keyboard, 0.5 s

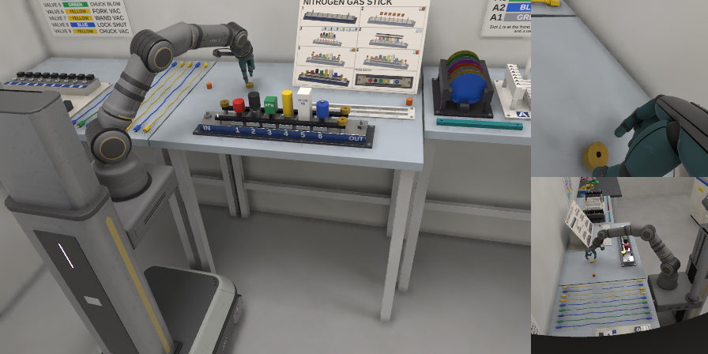R -118 616 1371, 0 100 0, 28 0 96, 26, tips 12 13 104, 13 66 106, 5 36 62. Base. Camera 1509, -6 62 79, 100 9 0

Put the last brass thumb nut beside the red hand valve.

> f19
